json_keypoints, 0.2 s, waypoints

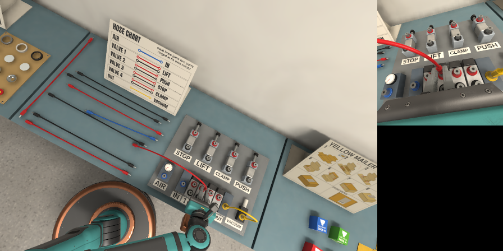R 507 -188 100, 73 26 -63, 34 -94 0, 14. Base. Camera 369 -26 961, 33 9 -94, 68 -72 17
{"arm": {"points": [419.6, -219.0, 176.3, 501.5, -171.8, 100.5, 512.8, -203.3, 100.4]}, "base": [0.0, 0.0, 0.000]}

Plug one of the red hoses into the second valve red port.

{"arm": {"points": [419.3, -218.7, 167.7, 503.7, -178.0, 92.0, 510.4, -196.8, 91.9]}}
